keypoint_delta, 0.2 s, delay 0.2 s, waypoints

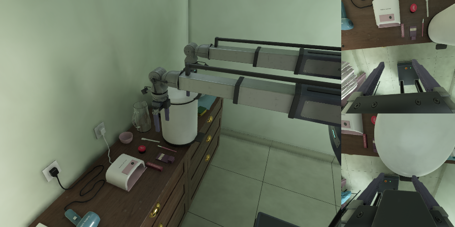R 85 610 1112, 0 100 0, 46 0 89, 80. L -70 610 809, 0 100 0, 46 0 89, 80. Camera 1020, -3 57 82, 100 5 0

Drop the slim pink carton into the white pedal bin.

R492500489518499533484499467 L504500494482501464519501536
